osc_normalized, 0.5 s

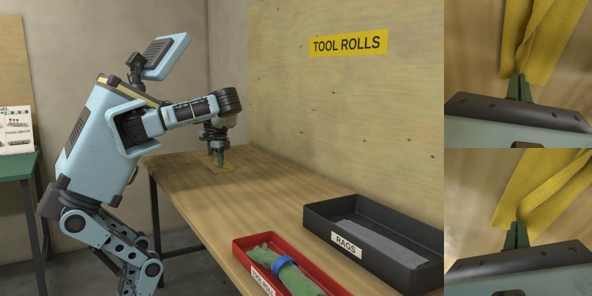R 485 -61 28, 1 1 -100, 78 63 1, 2. L 531 163 27, -1 1 -100, -99 12 1, 2. Base. Camera -194 -1521 501, 41 88 -24, 90 -43 -2

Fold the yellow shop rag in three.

[-0.033, 0.024, -0.004, 0.001, -0.002, -0.004, 0.59, -0.035, 0.008, -0.001, 0.000, -0.005, 0.001, 0.60, 0.000, 0.000, 0.000]
